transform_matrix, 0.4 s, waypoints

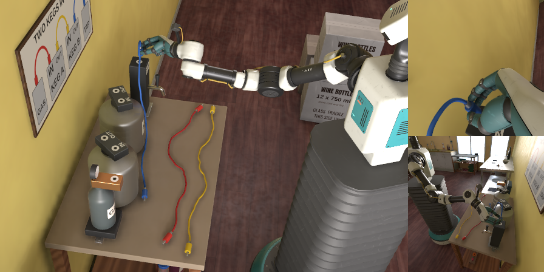R 611 -665 1054, 90 -20 -38, -24 -97 -7, 14, tips 13 32 124, 23 60 125, 7 60 125, -10 43 56, -22 42 51. Base. Camera 918 954 2163, -25 -68 -69, -96 28 7
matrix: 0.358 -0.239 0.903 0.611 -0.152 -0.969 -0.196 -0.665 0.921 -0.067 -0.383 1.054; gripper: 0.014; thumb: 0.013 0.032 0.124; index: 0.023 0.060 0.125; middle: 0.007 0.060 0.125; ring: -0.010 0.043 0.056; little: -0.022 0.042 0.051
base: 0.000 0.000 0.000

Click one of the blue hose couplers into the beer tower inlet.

matrix: 0.357 -0.238 0.903 0.616 -0.153 -0.969 -0.195 -0.660 0.921 -0.069 -0.383 1.043; gripper: 0.001; thumb: 0.019 0.051 0.118; index: 0.022 0.050 0.122; middle: 0.006 0.052 0.122
